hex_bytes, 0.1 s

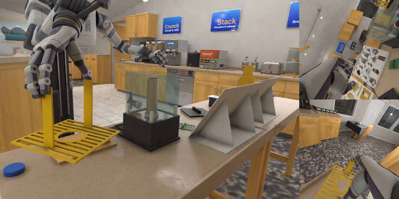R -166 76 416, 28 95 -12, -36 -1 -93, 96, tips 15 -21 118, 22 115 119, 5 114 121, -12 108 121, -28 105 102. L 101 71 1333, 69 64 -34, -16 59 79, 28, tips 15 -25 124, 23 -68 125, 6 -68 125, -10 -40 66, -21 -39 59. Camera 1174, 1 23 97, 100 -4 0

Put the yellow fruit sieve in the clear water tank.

83775778884481573C000800800800800800800800800800800800800800800800800800800800800800B53800800800800800800800800800800800800800800800
